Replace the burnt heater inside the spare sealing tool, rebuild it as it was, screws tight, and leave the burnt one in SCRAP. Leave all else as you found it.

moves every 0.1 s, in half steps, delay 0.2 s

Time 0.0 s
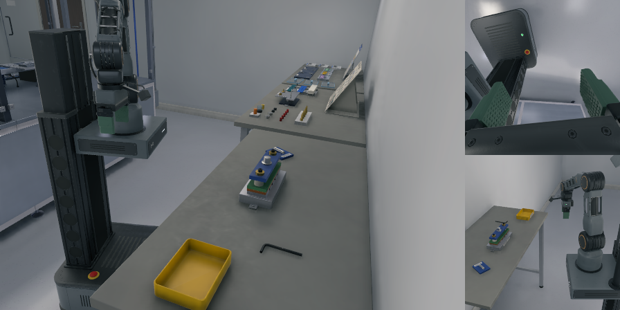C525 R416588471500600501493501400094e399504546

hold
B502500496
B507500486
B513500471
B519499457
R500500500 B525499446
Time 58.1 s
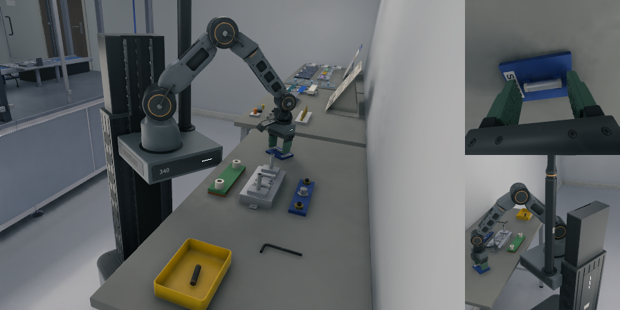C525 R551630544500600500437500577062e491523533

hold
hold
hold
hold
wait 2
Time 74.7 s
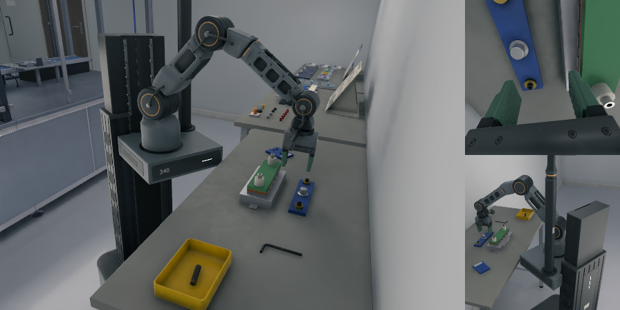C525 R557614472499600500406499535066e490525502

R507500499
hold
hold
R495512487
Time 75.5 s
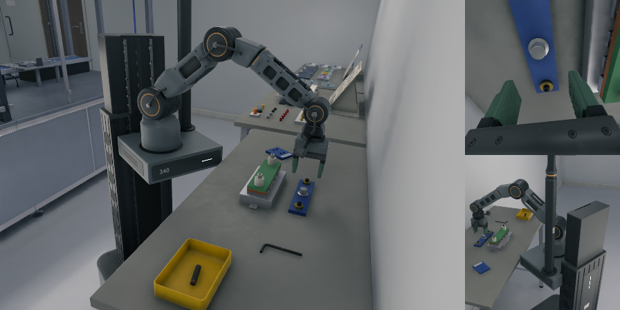C525 R560619467500600500406500535066e493529499

R495550482
R498542495
R498530499
R498524499
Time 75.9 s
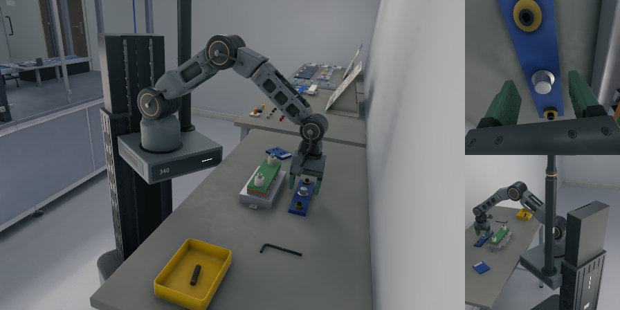C525 R559630462500600500406500535066e495534495

R500520500
R500512500
R500506500
hold
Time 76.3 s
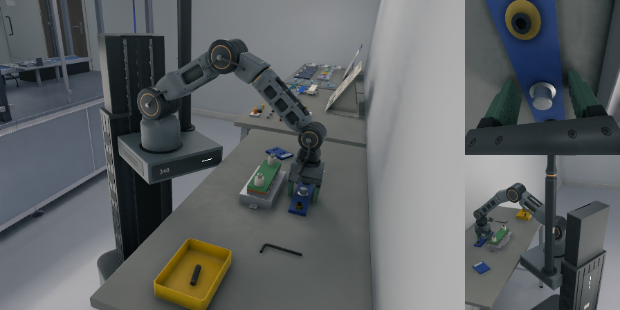C525 R558634462500600500406500535066e497536495

hold
R500500500501500498460
R500500500501500498460
R500498500500500500460
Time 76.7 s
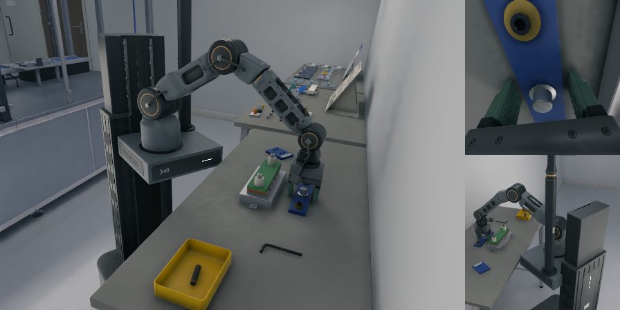C525 R558634462500600500406500535066e497536494

hold
R500500500500500500460
R500500500500500500460
R500500500500500500490
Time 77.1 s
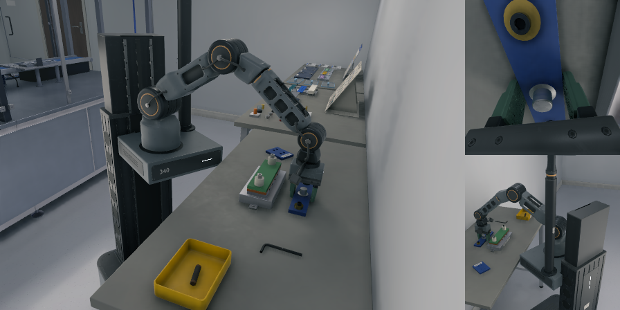C525 R558634462500600500406500535050e496536494

R500500500500500500490
R500500500500500500490
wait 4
R500480500
R496458500
R481432507
R463416514
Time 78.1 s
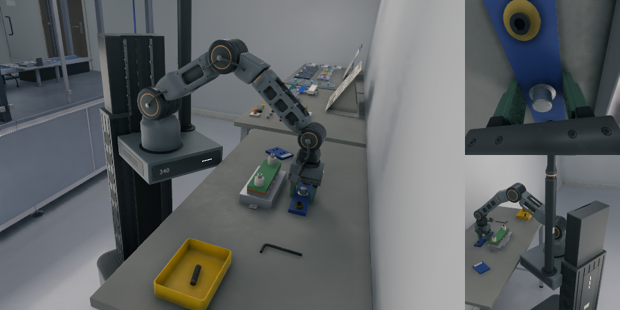C525 R558632462500600500406500535050e495534495

R445416519
R427426524
R418442528
R416454529
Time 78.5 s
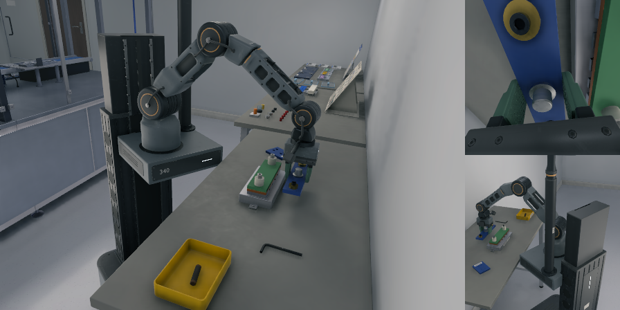C525 R549615466501600500406501535050e482520501

R426474525
R442492520
R468508512
R487516505
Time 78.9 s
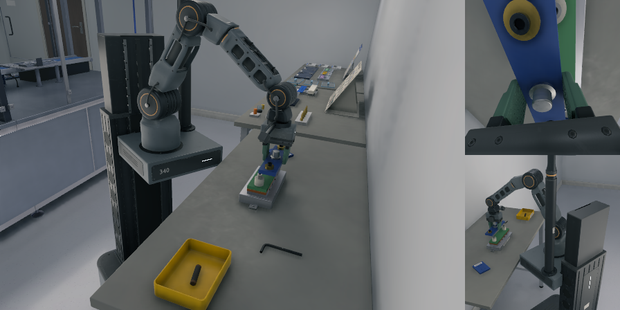C525 R532608472501600500406501535050e469511507

R497510501
hold
R500496500
hold
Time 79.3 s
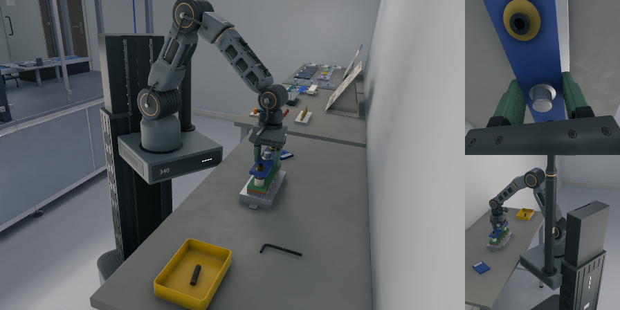C525 R529610473500600500406500535050e469511507

hold
R500502500
R500506500
R500508500
R500506500
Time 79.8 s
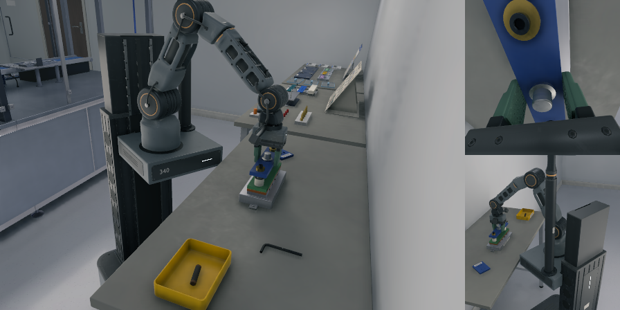C525 R529611473500600500406500535050e470511506

R500502500
hold
R499496502500498500500
hold
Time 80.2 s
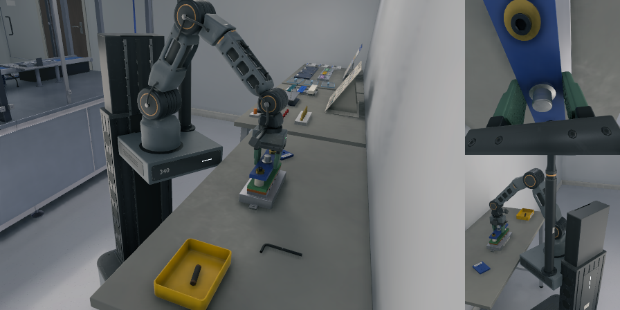C525 R529613473500600500406500535050e471511506

hold
R500500500
R500504500
R500504500
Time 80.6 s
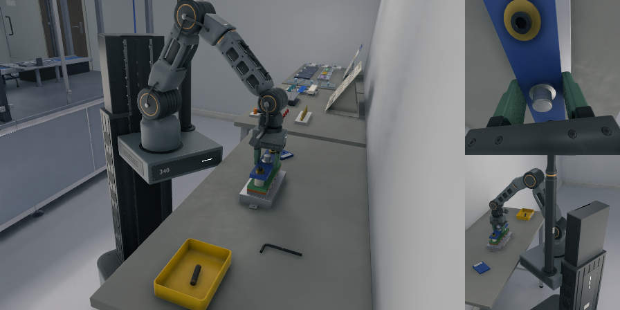C525 R529613473500600500406500534050e471511506

R500506500500500500514
hold
hold
hold
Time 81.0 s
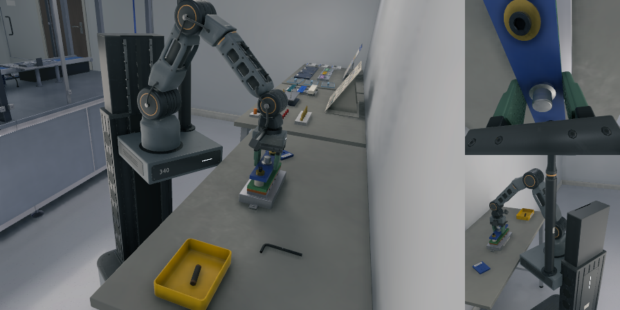C525 R529614473500600500406500534050e471512506

hold
hold
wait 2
R500480500
R500460500500496500500
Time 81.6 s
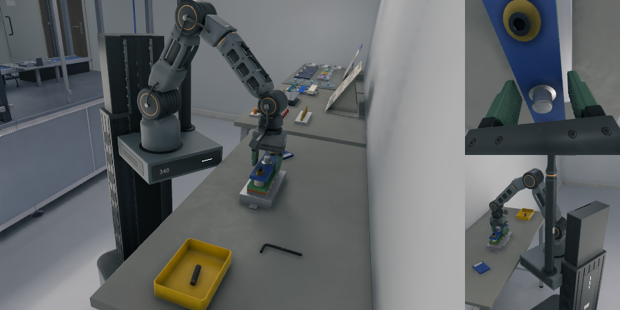C525 R529614473500600500406500534064e472512506

R500454504500476500500
R503462508500450500460
R505474513499422502460
R506484516499400502460
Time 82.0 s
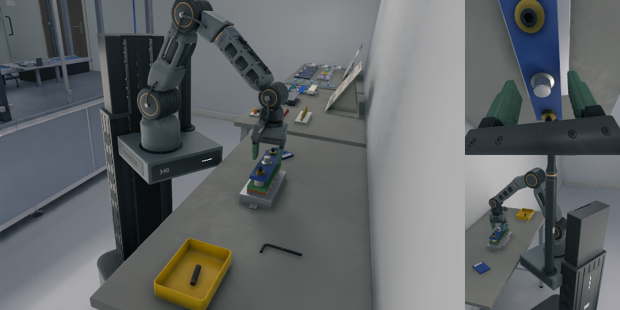C525 R530606474500600500402500521064e467509508

R506490516500392500500
R504494515500390500500
R504496515500390500462
R506496516499388502500
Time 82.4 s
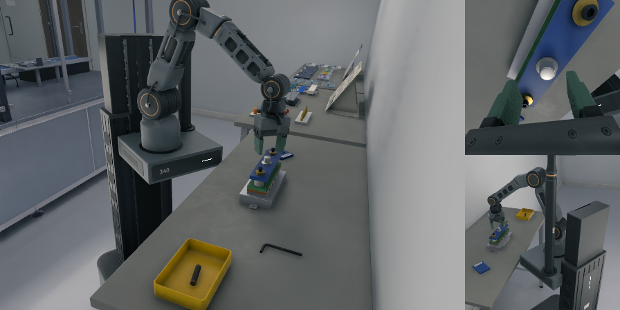C525 R531603477500600500415500448052e466509510

R507496514497390501500
R505498513500390500500
R504498515500390500500
R505498513500390500500
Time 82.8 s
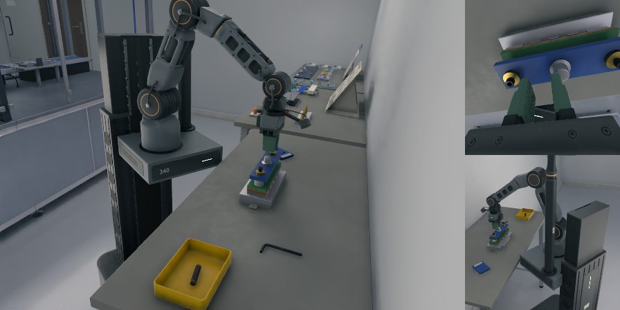C525 R532602480500600500484500401021e466508511

R505498513499390502500
R505500513499390502500
R506500516500390500500
R507498519500390500500
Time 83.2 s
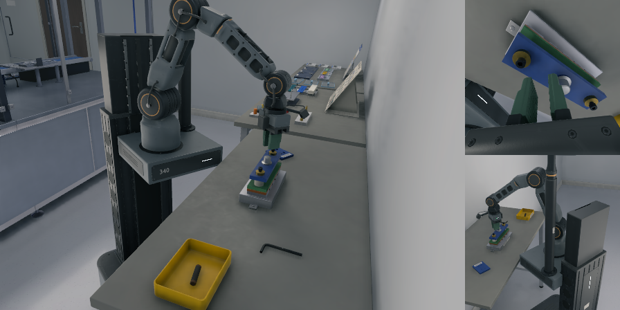C525 R533602483500600500564500423018e467508512

R507496519498390499500
R508496521498394499500
R507496523500416500500
R507496523500442500500
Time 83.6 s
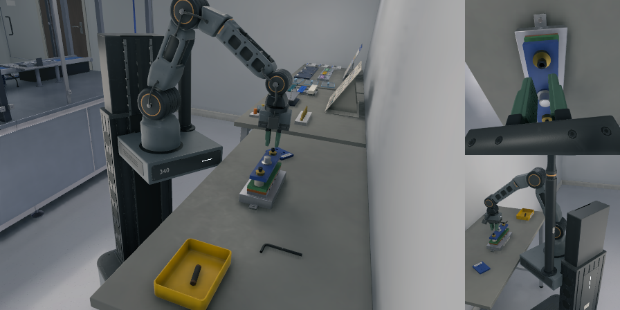C525 R535601487500600500600500497018e466508514

R505496513500468500500
R502498505
R500500500
hold
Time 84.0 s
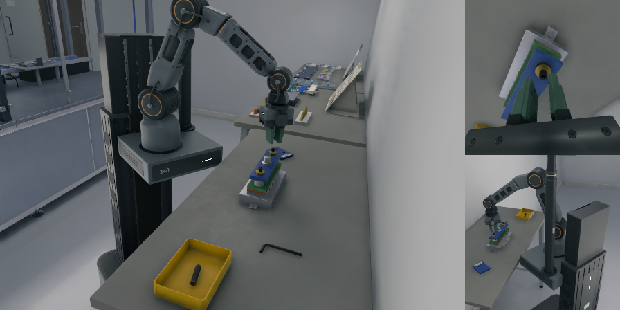C525 R536601491500600500594500534018e466508515

R500502500
R501516498
R501532498
R500536500
R500530500
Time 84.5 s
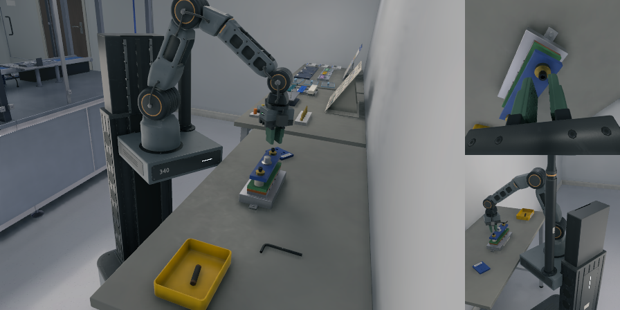C525 R536603491500600500594500534018e468509514

R500520500
R500508500500500500481
R500502500
hold
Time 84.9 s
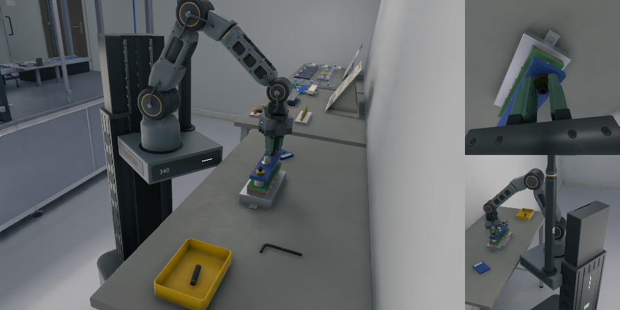C525 R536609491500600500594500534018e471510513

R500500500
hold
hold
R500500500500508500500
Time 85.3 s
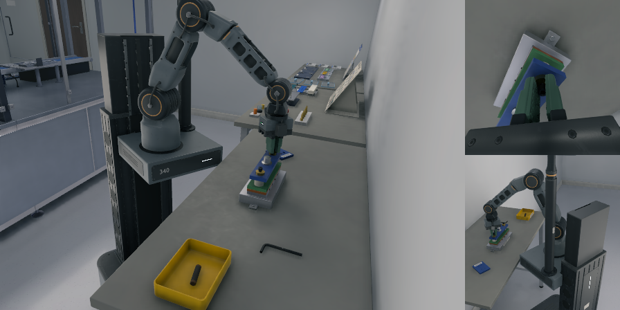C525 R536609491500600500594500534012e471510513

R500500500500544500500
R500500500500584500500
R500500500500600500500
R500500500501602498500
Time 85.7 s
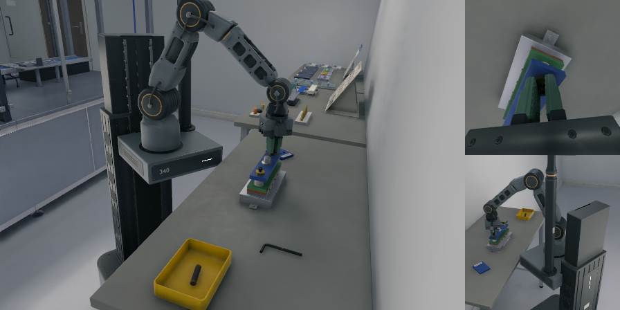C525 R536609491500600500599500510011e471510513

R500500500501604498500
R498500499501604498500
R498500499501602498500
R497500501503604499500
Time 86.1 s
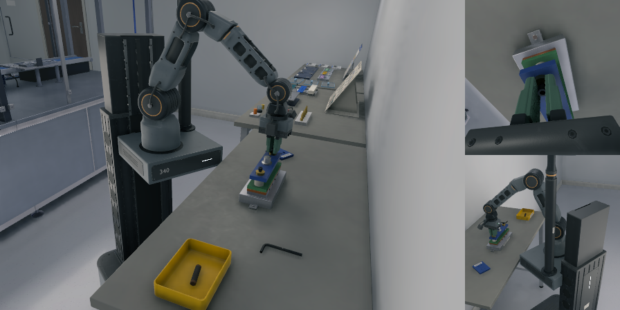C525 R536609491500600500577500436011e471510513

R497500501502604501500
R497500501502602501500
R497500501503602499500
R497500501503602499500
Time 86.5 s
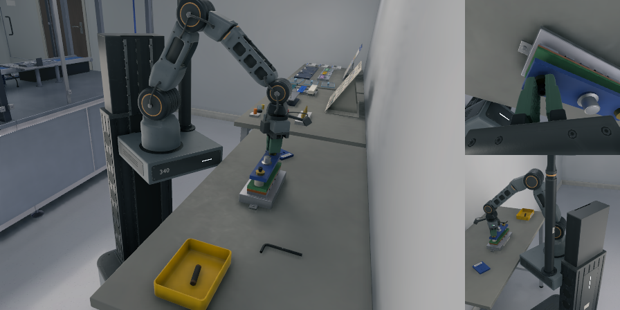C525 R536609491500600500508500400011e471510513

R497500501502604501500
R497500501502596501510
R499500502500560500507
R499500502500520500500
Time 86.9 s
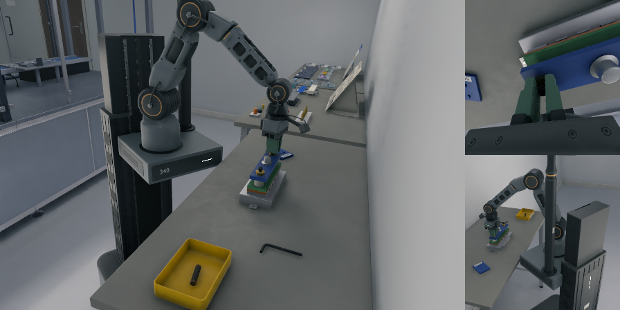C525 R536609491500600500435500424011e471510513

hold
hold
hold
hold
